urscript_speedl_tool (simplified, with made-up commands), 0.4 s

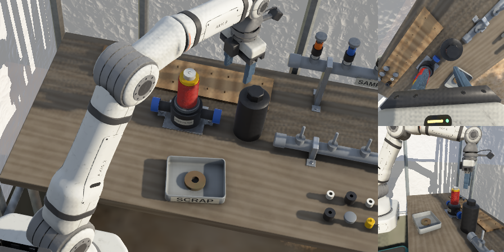R 188 1127 1057, 0 100 -1, 60 -1 -80, 62. Camera 1354, 5 79 61, 100 -6 0

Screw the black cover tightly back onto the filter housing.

speedl(in_tool([0.072, 0.089, 0.037, 0.01, -0.01, -1.35]), a=5)
rq_move(111)
